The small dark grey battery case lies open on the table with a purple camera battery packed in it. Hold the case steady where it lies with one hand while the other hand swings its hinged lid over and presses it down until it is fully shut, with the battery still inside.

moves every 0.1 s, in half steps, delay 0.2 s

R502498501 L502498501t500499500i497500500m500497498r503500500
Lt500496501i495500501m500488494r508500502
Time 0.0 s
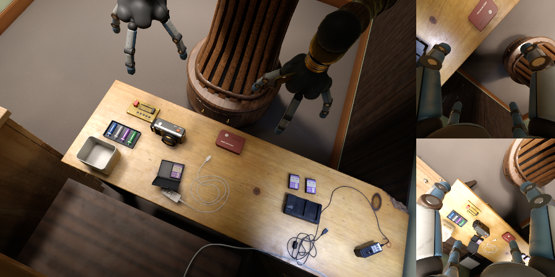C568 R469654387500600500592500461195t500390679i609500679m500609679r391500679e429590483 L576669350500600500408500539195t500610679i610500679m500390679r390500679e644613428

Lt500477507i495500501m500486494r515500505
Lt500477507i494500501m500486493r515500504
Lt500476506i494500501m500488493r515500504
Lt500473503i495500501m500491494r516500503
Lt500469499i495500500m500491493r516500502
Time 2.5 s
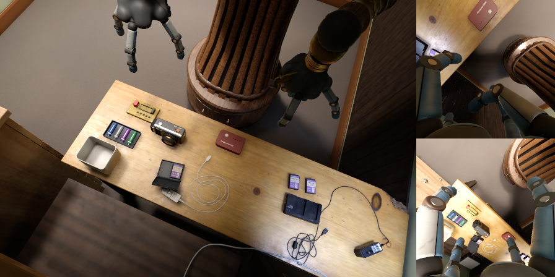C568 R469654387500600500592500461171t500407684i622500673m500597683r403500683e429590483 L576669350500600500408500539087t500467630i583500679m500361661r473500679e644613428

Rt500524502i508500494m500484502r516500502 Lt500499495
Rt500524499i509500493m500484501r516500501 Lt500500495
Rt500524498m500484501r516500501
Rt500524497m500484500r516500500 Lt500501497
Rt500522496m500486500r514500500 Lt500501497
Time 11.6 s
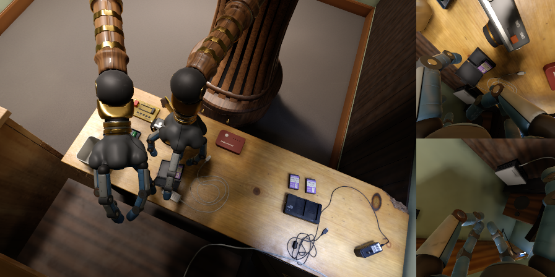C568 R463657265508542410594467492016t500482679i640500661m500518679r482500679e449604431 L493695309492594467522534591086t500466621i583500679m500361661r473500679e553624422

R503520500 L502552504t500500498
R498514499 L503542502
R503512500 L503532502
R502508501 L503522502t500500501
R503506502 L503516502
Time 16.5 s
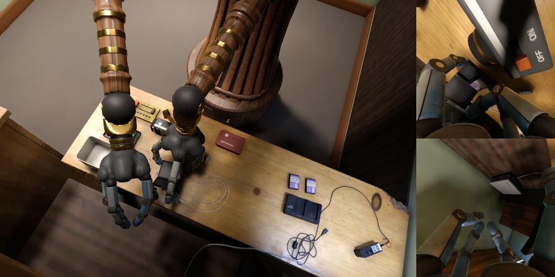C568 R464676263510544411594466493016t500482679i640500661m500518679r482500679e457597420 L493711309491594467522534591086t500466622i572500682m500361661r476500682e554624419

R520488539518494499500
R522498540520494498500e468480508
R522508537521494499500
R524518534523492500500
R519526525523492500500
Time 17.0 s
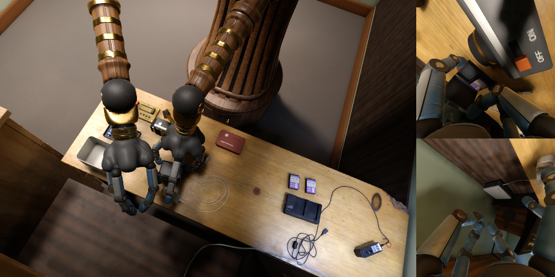C568 R467675272512556418594467491016t500482679i639500661m500518679r482500679e447599428 L493711309492594467522534591086t500466622i572499682m500361661r476500682e554624419

R518530516520492500500
R514530511520494500500
R511526509517494501500
R509522507513496500500
R508520506510498500500
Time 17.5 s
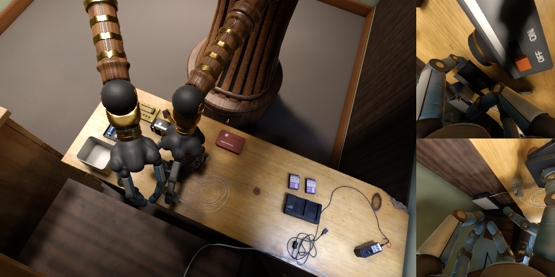C568 R471684278517570431594468491016t500482679i640500661m500518679r482500679e448593423 L493711309492594467522534591086t500466622i572499682m500361661r476500682e554624419

R508518506507498501500
R505516507504498501500
R505514507
R503516505
R502518504
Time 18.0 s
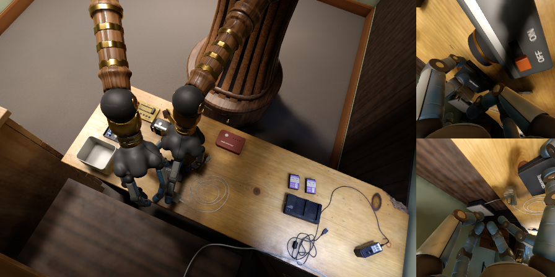C568 R473690279519576438595469491016t500482679i640500661m500518679r482500679e454593419 L493711309491594467522534591086t500466622i572499682m500361661r476500682e554624419

R505522504i501498499
R505520504i503496498
R505518504493502502500i505494497
Ri506493496
Ri506492495
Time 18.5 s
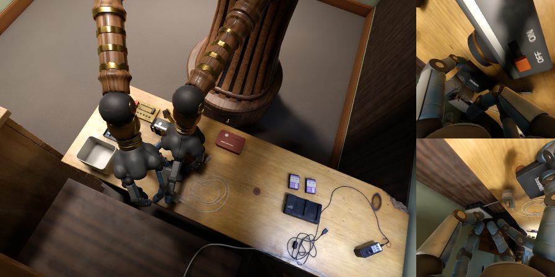C568 R472692280520578441594469491016t500482679i636502663m500518679r482500679e458593416 L493711309491594467522534591086t500466622i572499682m500361661r476499682e554623418

Ri507492495
R502498504500500500500i507493495 L502498501500500500500
Ri506495496
Ri503502498
Ri499506501
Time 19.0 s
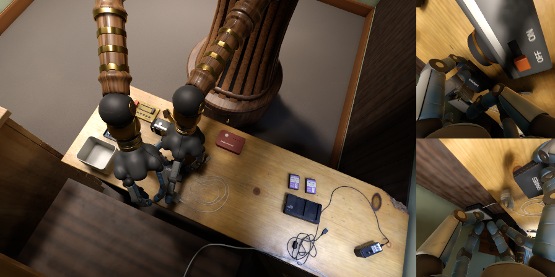C568 R473692280521580444594468489016t500482679i640494661m500518679r482500679e460592415 L493711309491594467522534591086t500466622i572499682m500361661r476499682e554624419

Ri496508502
Ri496508502 L502500501
Ri496509502 Li509500500r494500500
R503496502i498505501 Li514500500
Ri501498500 Li515500499r494500500
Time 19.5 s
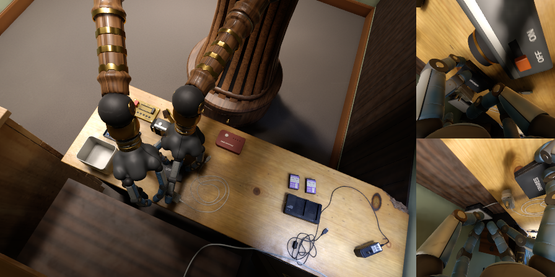C568 R472692280520579442594468489016t500482679i639501661m500518679r482500679e458593416 L493711309492594467522534591086t500466622i572499683m500361661r476499682e554624419

Ri502495499 Li513501499r493500501
Ri502495499 Li503501499r493501502
Ri501497499 Li494500501r493501503
Ri501497499 Li490500501
Ri501496499 Lt500500499r499502502
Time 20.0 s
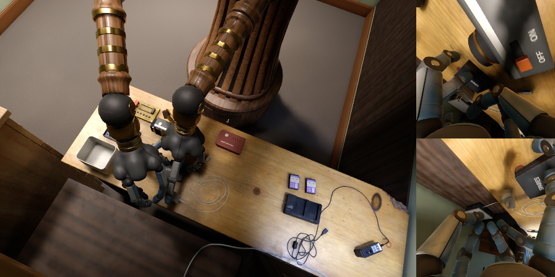C568 R472692280520579442594468489016t500482679i639501661m500518679r482500679e458593416 L493711309492594467522534591086t500466622i587500682m500361661r469499681e554624419

Ri502497499 Li495500500r501502502
Ri503498498 Lr504502501
Ri503500498 Lt500500498r505502500
Ri501503499 Lt500500497r505502498
Ri500505500 Lt500500499r502502498
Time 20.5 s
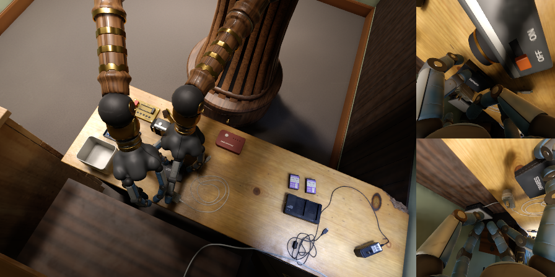C568 R472692280520579442594468489016t500482679i641498660m500518679r482500679e459593416 L493710309492594467522534591086t500466621i578500683m500361661r470500683e554624419

R500484500i498506501 L500492503r497502499
R498462493i499501501 L502472501t500500502r494502500
R492440481i499498501 L502448501t500500503i500500499r494500500
R486428466i500497500 L503432502t500500502i502500498r496499499
R474422465 L505420504i503500498
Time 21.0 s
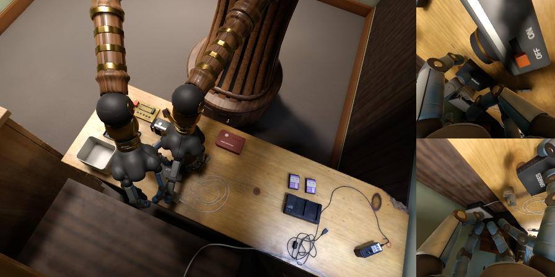C568 R472689278520579442594468489016t500482679i640503660m500518679r482500679e457591416 L493708308492594467522534591086t500466620i578500683m500361661r471501682e554624420

R465424480 L509410505i502500498r499499498
R449426503e462466503 L523412516i501500498r500499498
R440432524e436472523 L543424529t500500498
R439440536e433480534 L556440539t500500497
R447448535e445484531 L557452537t500500499
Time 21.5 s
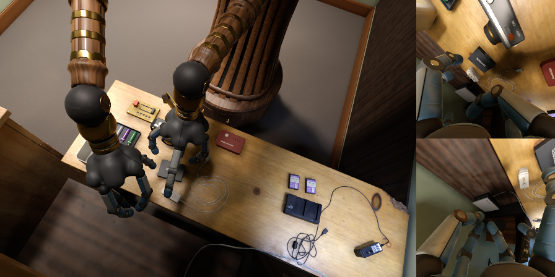C568 R463670271520579442594468489016t500482679i640500660m500518679r482500679e453582413 L495686310491594467522535591086t500466622i579500680m500361661r468500680e555626424

R459458529 L549464531
R471468521 L541474522t500500502
R482478514 L527484514
hold
L504498501
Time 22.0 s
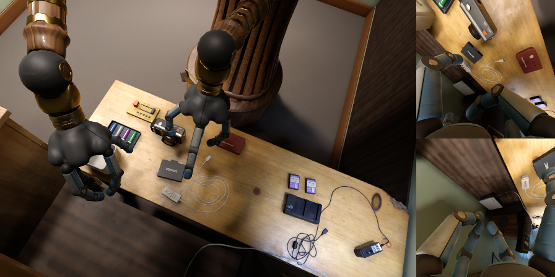C568 R449657279520579442594468489016t500482679i640500660m500518679r482500679e436577422 L508674319491594466522535591085t500466620i579500679m500361661r468500679e563634432

Lt500500499
Lt500500498
hold
Lt500500501
hold
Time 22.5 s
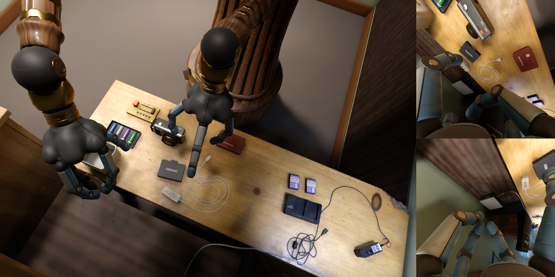C568 R448656280520579442594468489016t500482679i640500660m500518679r482500679e435577423 L509673320491594467522534591085t500466620i579500679m500361661r468500679e564634432

Lt500500502
hold
Lt500500499
Lt500500498
hold
Lt500500501
